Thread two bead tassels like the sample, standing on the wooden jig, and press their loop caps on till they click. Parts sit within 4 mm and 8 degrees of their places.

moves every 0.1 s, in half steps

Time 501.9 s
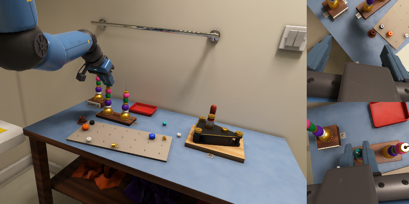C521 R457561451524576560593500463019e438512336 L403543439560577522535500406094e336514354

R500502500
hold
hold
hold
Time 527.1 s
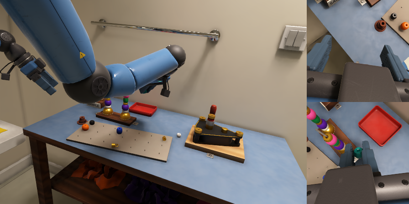C521 R494562442461570560583500555018e466530348 L403569439560577522535500406094e337540354

R480470500523524515500
R480470500525524514500
R480468500525524511500
R478468501525524511500
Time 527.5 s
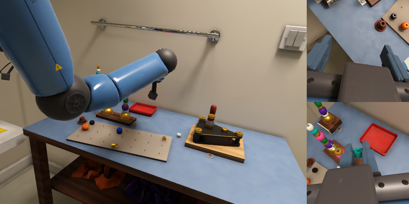C521 R489555442467553578592500539018e457536338 L403569439560577522535500406094e337540354

R477468499525524511500
R474470499526524508500
R473474500525524507500
R466478500524522505500
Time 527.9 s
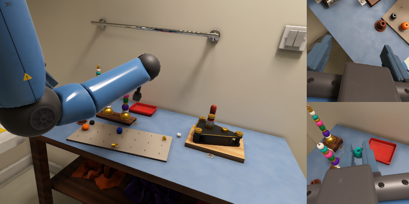C521 R483549442480535591598500521018e447540327 L403569439560577522535500406094e337540354

R461484501522518504500
R466496500517512503500
R472504498508506501500
R483504500
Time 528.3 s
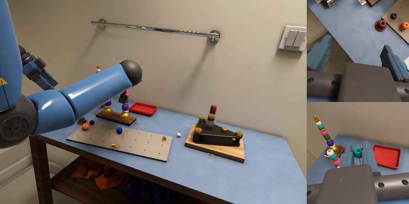C521 R476548441487526596599500513018e440541319 L403569439560577522535500406094e336540354

hold
R500500500500500500500
hold
R500502500
R500510500
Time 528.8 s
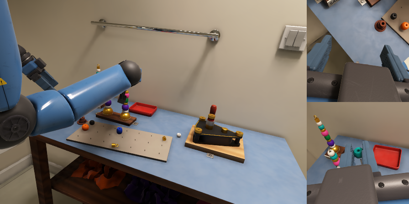C521 R476548442488526596599500513018e440541319 L403569439560577522535500406094e337540354

R500516500
R502516499
R500512500
R500510500
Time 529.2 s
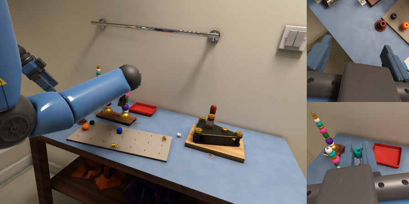C521 R476551442488526596599500513018e439541319 L403569439560577522535500406094e337540354

R500508500
R500504500
hold
hold
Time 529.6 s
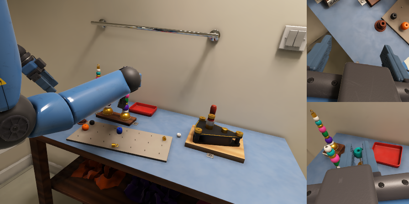C521 R476553442487526596599500513018e439541319 L403569439560577522535500406094e337540354

R500514500
R500530500
R499536498
R499532498
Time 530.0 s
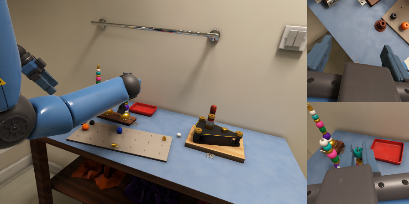C521 R476559442487526596599500513018e439541319 L403569439560577522535500406094e337540354

R500520500
R500508500500500500512
R500502500
hold
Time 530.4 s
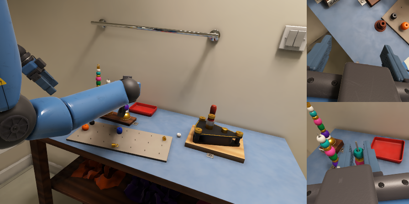C521 R476561442487526596599500513029e439541319 L403569439560577522535500406094e337540354

hold
hold
hold
R502500486
R509502471497504500500
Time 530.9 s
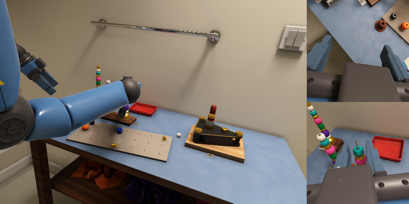C521 R477561440488526596599500513030e439541318 L403569439560577522535500406094e337540354

R527510453492510499500
R548520440487516499500
R564528446483520500500
R575534460478524501494
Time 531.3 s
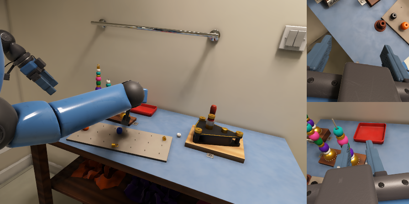C521 R488566428500537593600500500030e435541313 L403569439560577522535500406094e337540354

R577536473476528500500
R576538482476528500500
R575538485477528502500
R575536485478528504500
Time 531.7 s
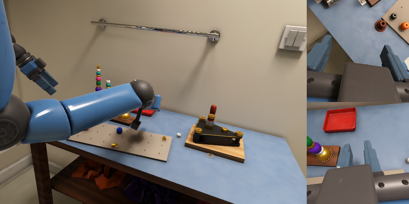C521 R505574424518553583598500479024e438541317 L403569439560577522535500406094e337540354

R574536483478528506500
R575536485478528506500
R575538485478528506500
R575536485479528508500
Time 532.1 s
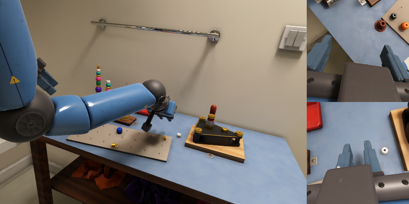C521 R522583420531567568591500459024e445540324 L403569439560577522535500406094e337540354

R573534484480526510500
R564532486481522509500
R545522490486516508500
R527512493492510506500
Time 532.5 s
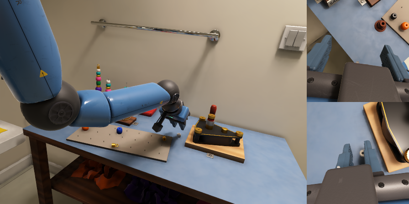C521 R534589418535576555584500446024e454538331 L403569439560577522535500406094e337540354

R514504495497506502500
hold
hold
hold
R498514501
